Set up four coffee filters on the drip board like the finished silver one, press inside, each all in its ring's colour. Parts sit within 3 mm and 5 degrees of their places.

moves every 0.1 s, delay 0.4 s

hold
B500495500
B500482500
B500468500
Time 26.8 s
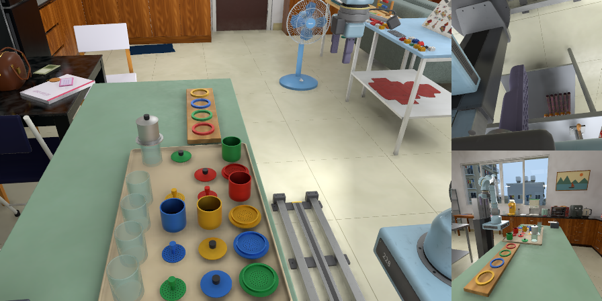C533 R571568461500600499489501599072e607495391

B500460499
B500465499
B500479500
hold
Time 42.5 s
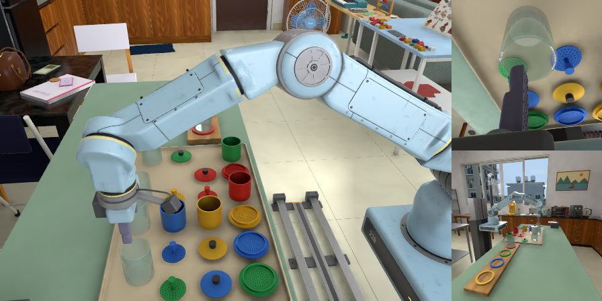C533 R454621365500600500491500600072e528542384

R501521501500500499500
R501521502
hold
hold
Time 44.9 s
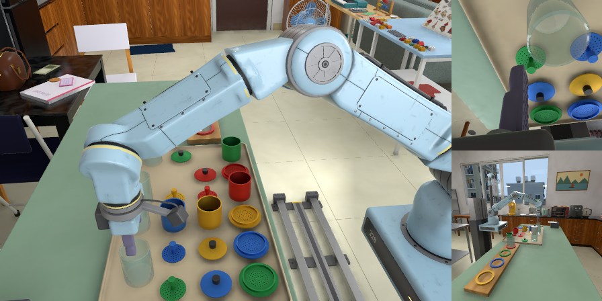C533 R457622357501600500490500600072e530541380

R500515500
hold
hold
hold
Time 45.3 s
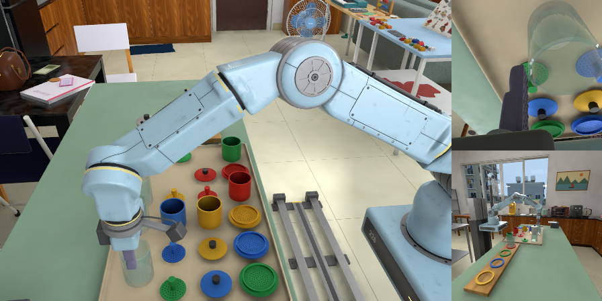C533 R457630357501600500490500600072e528544380

hold
R500500500500500500460
R500500500500500500460
R500500500500500500460
R500500500500500500460
R500500500500500500490
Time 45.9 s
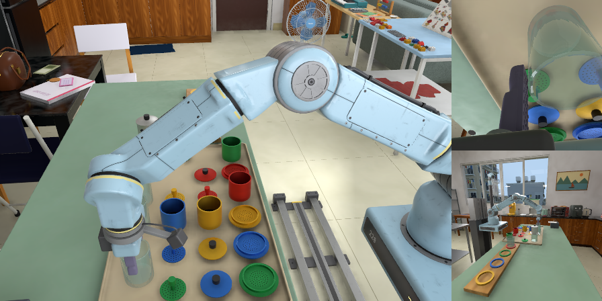C533 R457632357500600500491500600072e527545380

R500500500500500500490
R500495500500500500490
R500486501
R502475506
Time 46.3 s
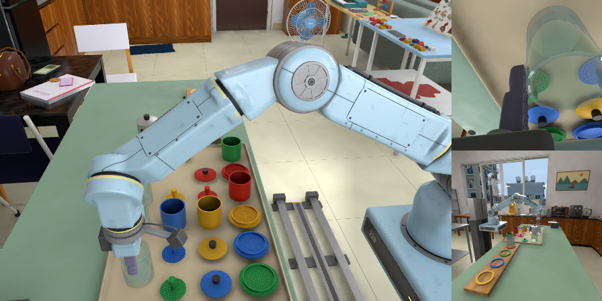C533 R457632357500600500491500600058e527545380

R506466514
R511463524
R515467533e519472523
R516476540
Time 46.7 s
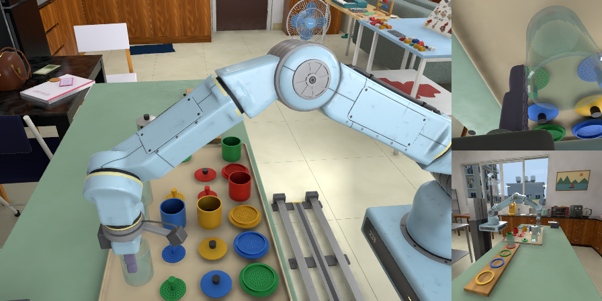C533 R457630357500600500490500600058e527544380

R517482544
R519485545
R519488545
R519490546
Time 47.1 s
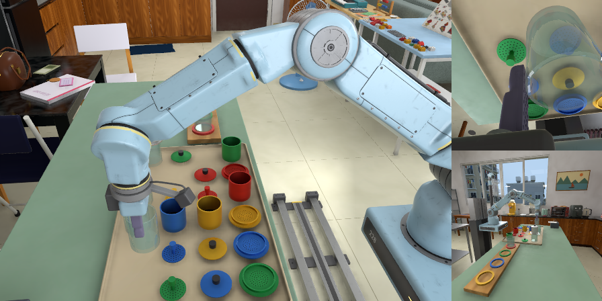C533 R462614370500600500491500600058e536531390

R520491547
R519491545
R517491541
R514493534
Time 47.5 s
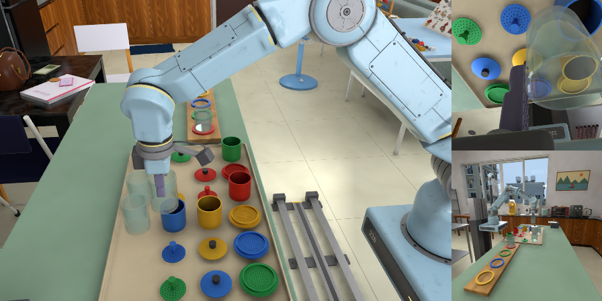C533 R469608387500600499491501600058e543524397

R510495524
R506497514
hold
hold
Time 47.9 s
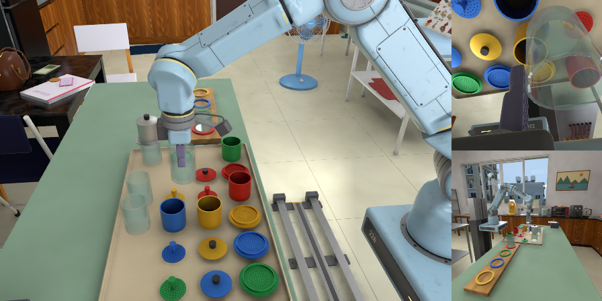C533 R476605407500600499491501600058e551519406

hold
R500500501
hold
B500495500
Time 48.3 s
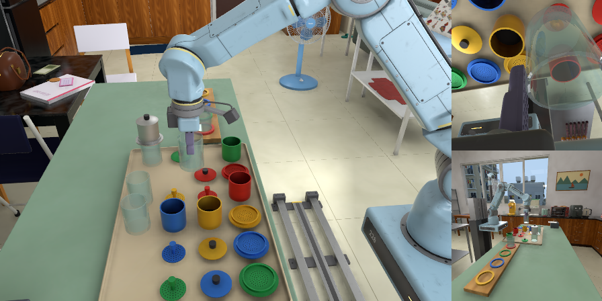C533 R479603414500600499490501600058e553517409

B500487500
B500477500
B500467501
B500458501
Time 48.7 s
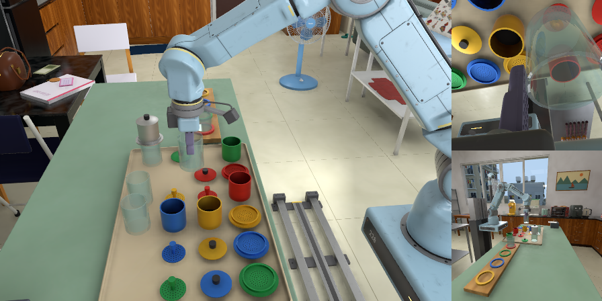C533 R479603414500600500491500600058e553517410

B500451501
B500446500
B500440501
B500438501
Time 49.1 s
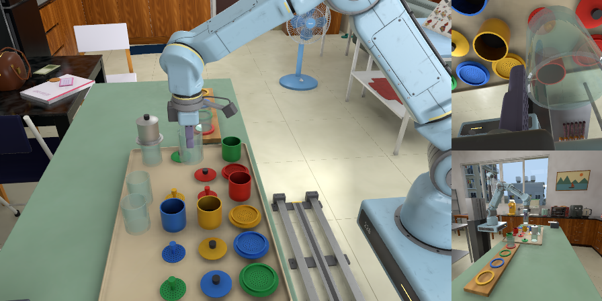C533 R478603422500600500490500600058e552517418

B500435501
B500435501
B500434501
B499437501
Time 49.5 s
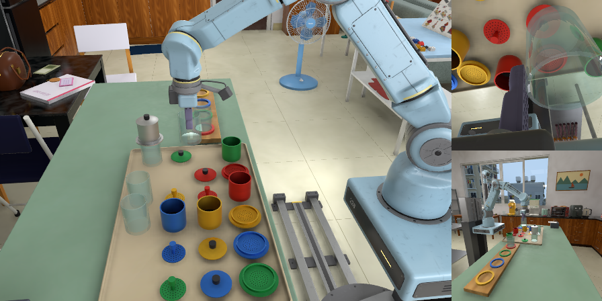C533 R476603449500600500490500600058e549517449

B499441501
B500447501
B500453500
B500460500
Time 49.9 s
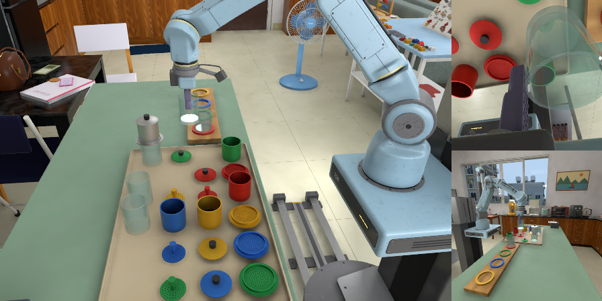C533 R473603474500600499490501599058e547517470

B500469500
B500478501
B500487501
hold
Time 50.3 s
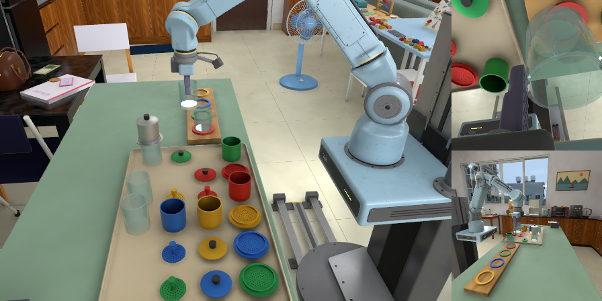C533 R471603497500600499490501599058e545517493

hold
hold
hold
hold
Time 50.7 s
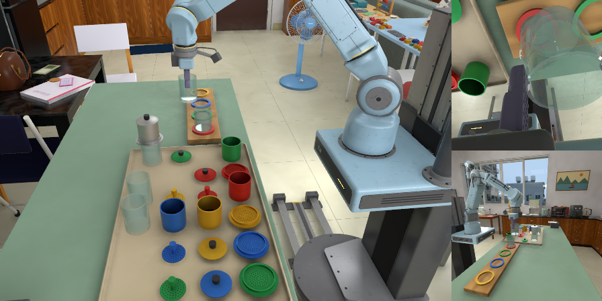C533 R469603507500600499490501599058e543517504

hold
R503498507
R506497516
R510495526
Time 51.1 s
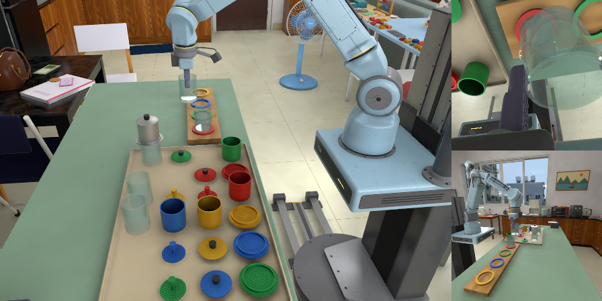C533 R469603507500600500490501599058e543517504

R513495532500501500500
R513502531
R511512527
R507527521501500500500
